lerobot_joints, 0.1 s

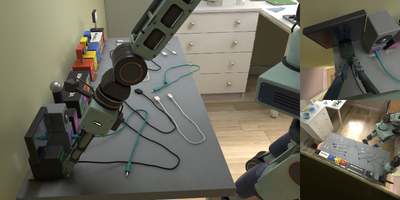R joints -82 50 -19 97 15 5 10, 327 596 850, 36 40 -84, 74 -67 -1, 18. Torso joints 359. Base. Camera -176 812 1313, 62 -59 -51, -70 -71 -2
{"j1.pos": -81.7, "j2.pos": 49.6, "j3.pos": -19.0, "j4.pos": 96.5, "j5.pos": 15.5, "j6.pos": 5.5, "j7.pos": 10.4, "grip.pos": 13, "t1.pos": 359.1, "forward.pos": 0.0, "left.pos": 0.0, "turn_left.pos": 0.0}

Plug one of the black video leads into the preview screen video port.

{"j1.pos": -82.0, "j2.pos": 49.3, "j3.pos": -19.1, "j4.pos": 97.2, "j5.pos": 15.5, "j6.pos": 5.0, "j7.pos": 10.5, "grip.pos": 0, "t1.pos": 359.3, "forward.pos": -0.1, "left.pos": -0.1, "turn_left.pos": 0.0}
